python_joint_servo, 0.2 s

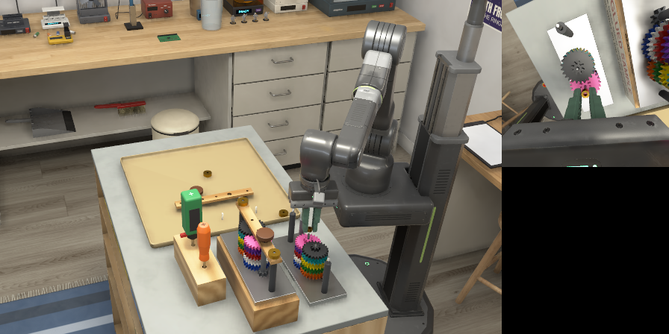R joints -63 36 69 1 75 -27, 341 458 136, 0 0 -100, 100 -2 0, 12. Torso joints 393. Base. Camera 657 1629 1084, -12 -83 -55, -99 12 3
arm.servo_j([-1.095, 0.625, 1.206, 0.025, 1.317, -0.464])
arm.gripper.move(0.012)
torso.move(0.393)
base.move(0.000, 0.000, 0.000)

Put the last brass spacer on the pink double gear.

arm.servo_j([-1.096, 0.633, 1.222, 0.025, 1.291, -0.465])
arm.gripper.move(0.000)
